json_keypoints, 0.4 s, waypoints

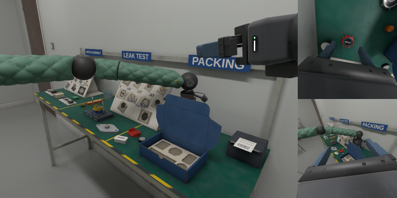R 581 -453 436, 58 81 -10, 81 -56 15, 110. L 975 -145 58, 0 0 -100, -100 -3 0, 72. Base. Camera 255 -556 438, 69 65 -31, 69 -73 1
{"right": {"points": [511.4, -550.2, 448.3, 528.2, -416.6, 426.1, 633.8, -490.0, 445.4]}, "left": {"points": [975.2, -145.1, 178.0, 929.4, -146.4, 58.0, 1021.2, -143.3, 58.0]}, "base": [0.0, 0.0, 0.000]}

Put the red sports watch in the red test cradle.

{"right": {"points": [511.4, -550.1, 448.3, 528.3, -416.6, 426.0, 633.9, -489.9, 445.5]}, "left": {"points": [974.1, -144.0, 136.2, 934.3, -145.1, 16.2, 1014.1, -142.5, 16.2]}}
